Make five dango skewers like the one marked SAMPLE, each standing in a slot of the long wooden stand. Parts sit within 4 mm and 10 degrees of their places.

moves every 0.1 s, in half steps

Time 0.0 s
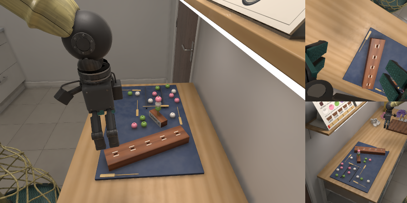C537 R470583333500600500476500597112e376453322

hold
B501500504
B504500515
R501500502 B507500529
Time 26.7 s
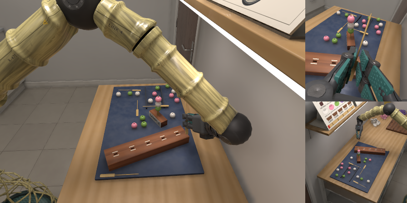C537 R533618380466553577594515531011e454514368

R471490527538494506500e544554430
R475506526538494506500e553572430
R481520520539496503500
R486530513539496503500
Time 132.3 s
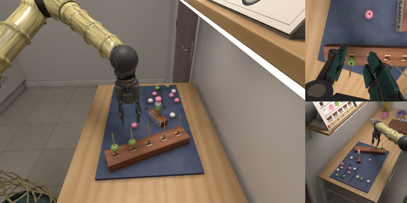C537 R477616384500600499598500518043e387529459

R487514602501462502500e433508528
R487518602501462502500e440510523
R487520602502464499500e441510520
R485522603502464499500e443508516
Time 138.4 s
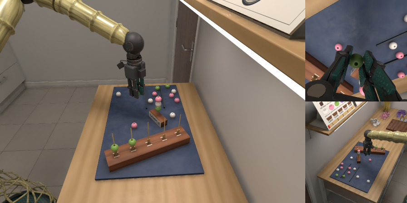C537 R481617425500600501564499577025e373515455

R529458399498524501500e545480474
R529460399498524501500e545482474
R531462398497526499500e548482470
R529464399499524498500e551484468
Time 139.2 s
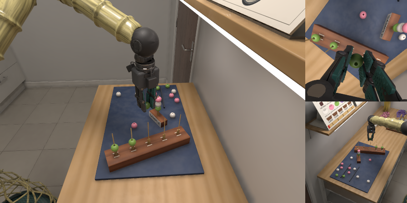C537 R493603386500600501585500552025e394507441

R516492441499506498500e534496479
R513498454
R508504471
R505508487
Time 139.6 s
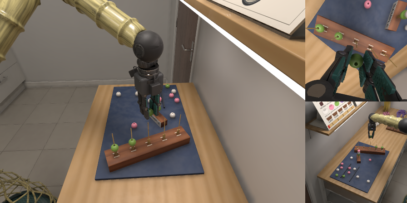C537 R497603375500600501587500550025e401506436

R500504496
hold
hold
hold
R495508507
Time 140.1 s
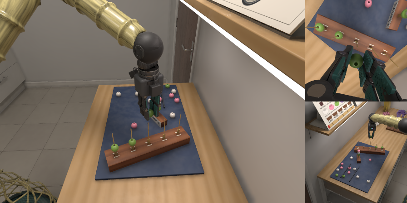C537 R497603375500600500587500550025e401506436

R491518513
R491532513498502501500
R492542511e507522514
R495540504e510518511
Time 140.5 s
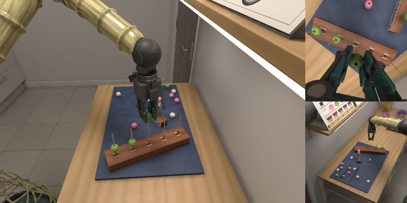C537 R495610377500600500587500549025e401509439

R498530501e509510505
R497526499e511508499
R497532499e513512500
R500548496e522516500
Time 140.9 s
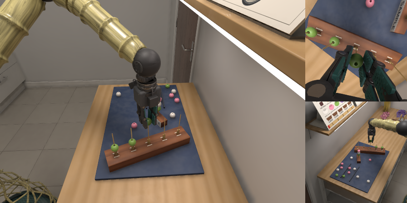C537 R495617377500600500587500549025e404511439

R503564492e530522499
R502572495e532524498
R499568498e529524499
R498550501e521518501
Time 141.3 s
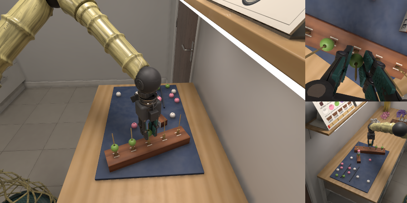C537 R495632376499600500587501549025e411517439

R497530499e513512500
R497512499
hold
hold
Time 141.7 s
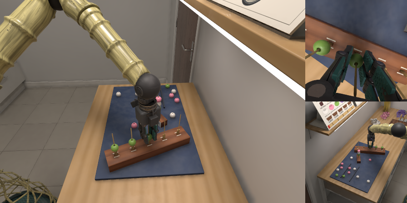C537 R495636376500600500587500549025e412518439

R498500501
hold
hold
R500500500500500500519
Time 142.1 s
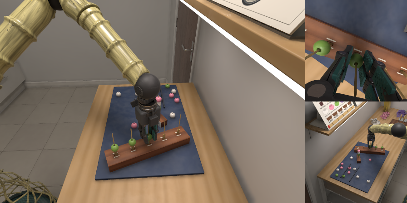C537 R495636376500600500587500549025e412518439

hold
hold
hold
R498490501
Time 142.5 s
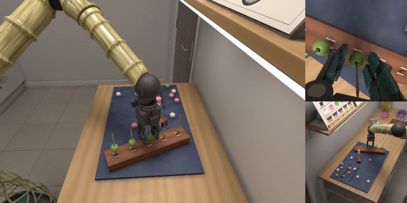C537 R495637376500600500587500549044e413518439

R498476501
R497452499
R499424498e469474500
R499410503500498500500e463472502
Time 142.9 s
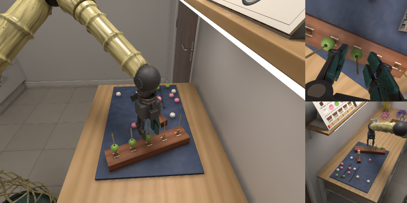C537 R495627376500600500587500549044e408514439

R500412509500496500500e463472502
R500428527500492500500e462478505
R503448556501486502500e460490513
R506466586501480502500e459498520
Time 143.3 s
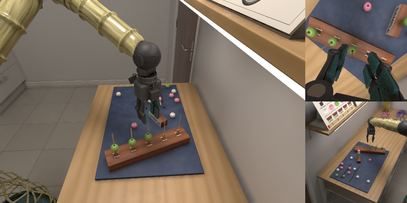C537 R496611383500600500584500555044e399510440

R508480603498476501500e459502525
R509492609500472500500e463506525
R507500610500470500500e469510524
R508506612500470500500e473512522
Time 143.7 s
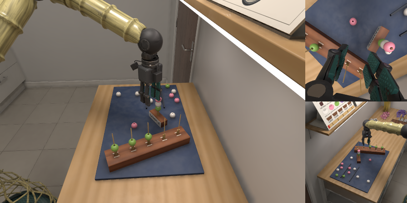C537 R497608403500600500573501568044e391511446

R508510612502470499500e479514521
R508512612502470499500e483518519
R509516609502470499500e489518519
R509520609503470501500e494522519
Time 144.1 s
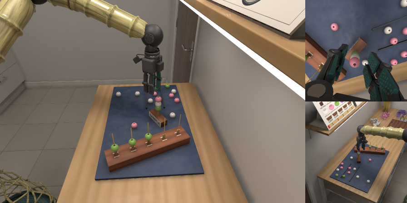C537 R499611430500600499553501585044e387515451

R509522609503472501500e497522517
R508526607502472499505e500526518
R508528607502470499500e502530519
R508532607502470499500
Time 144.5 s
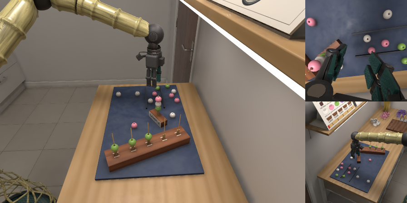C537 R501617454500600499533501594049e387522455

R507536606502470499497
R508540603502470499500e515538517
R507544601502470499500e516546519
R506548595502472499500e519546517
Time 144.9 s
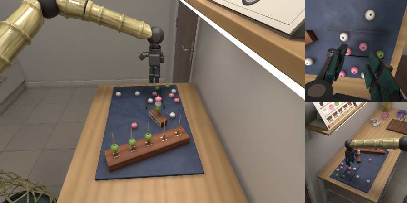C537 R502624474500600499514501599046e390530459

R507550583502476499500e522544514
R507552570502480499500e521544512
R505554556502484499500e519542511
R502550541502490499500e516538510
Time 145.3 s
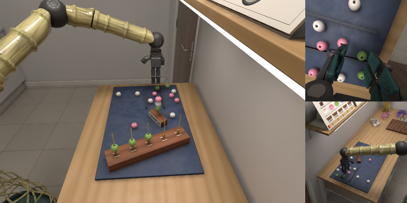C537 R504637493500600499495501600046e394541462

R501544526e512530507
R502536513502498499500e509522505
R502522504e506514504
R500512500
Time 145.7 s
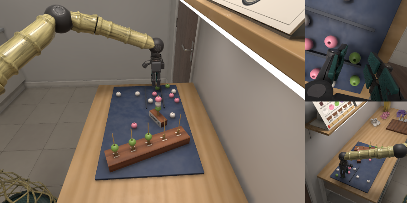C537 R504645497500600499493501600046e396546463

hold
hold
hold
R497506499
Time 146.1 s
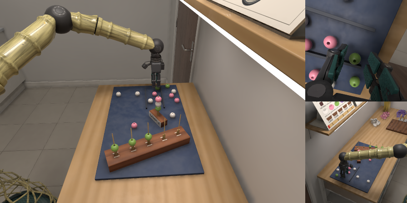C537 R504646497500600500493500600046e396546464

R495516498502500499500
R493528499
R496534500
R497528499
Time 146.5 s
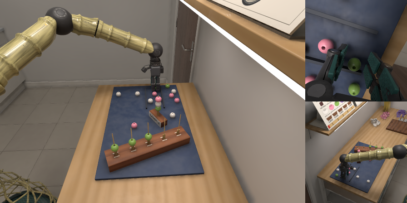C537 R503652496500600500493500600046e397548464

R500516500
hold
R497500499
R497500499500500500475
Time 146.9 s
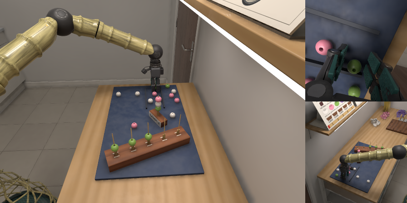C537 R503653496500600500493500600046e397549464

hold
hold
hold
hold
hold
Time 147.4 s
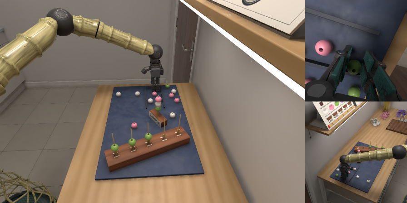C537 R503654496500600500493500600028e397549464

R500484500
R500468496500500500490e493488499
R500442482500504500500e488470494
R499426465500510500500e488454488
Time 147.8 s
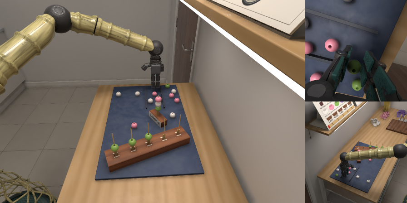C537 R504647495500600500494500600028e396546464

R502420444500518500500e485444483
R504426425500526500500e485448483
R504434416500530500500e488452484
R504440411498530501500e491456482
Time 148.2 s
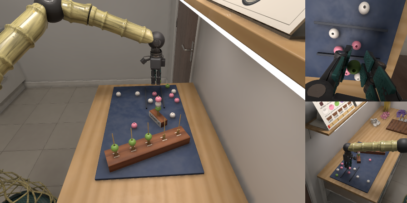C537 R505630477501600501514499599028e392534460

R504444407498532501500e493460481
R505450404498532501500e498464481
R506452402498532501500e500468482
R507454399498532501500e502470481
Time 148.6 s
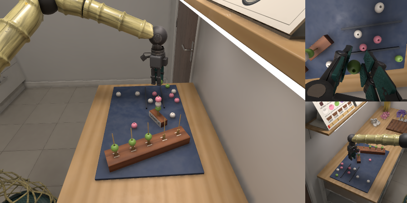C537 R506620459500600501535499594028e391525455

R505460400498530501500e504472480
R505462400498530501500e508474480
R506464397500532500500e510478480
R506466397500532500500e515480480
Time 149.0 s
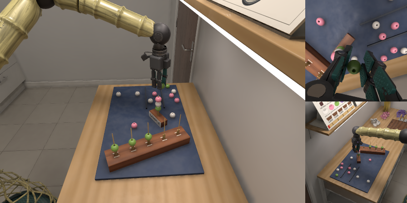C537 R507611434501600501558499581028e393519451

R505468395498532501500e516482479
R505470395498532501500e521482479
R506474397498530501500e523486478
R507474399498530501500e524488477
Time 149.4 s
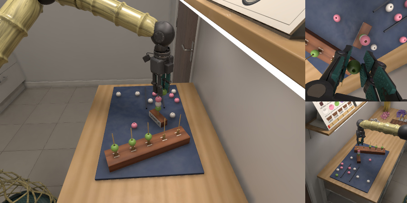C537 R509605412500600501576499565028e397514445

R505480404498528501500e525490479
R503484414499524498500e525492479
R503490423499518498500e523494480
R503492434498512501500e523494480
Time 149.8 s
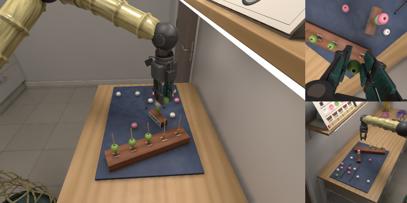C537 R510602394501600501585499552028e403512440

R502498444498508501500e523496482
R501506457e518498487
R500508473e512500492
R500506487
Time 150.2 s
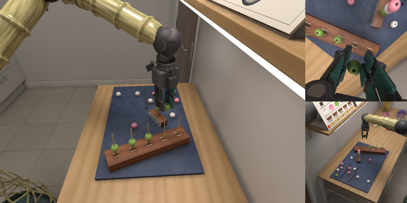C537 R510603386500600500587500550028e407511437

R498504496
hold
hold
hold
R496510502
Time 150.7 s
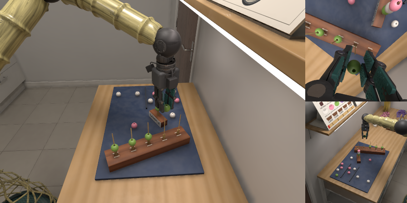C537 R510603385500600500587500550028e407511437

R495522504
R495534504
R495542504e509518509
R496538502
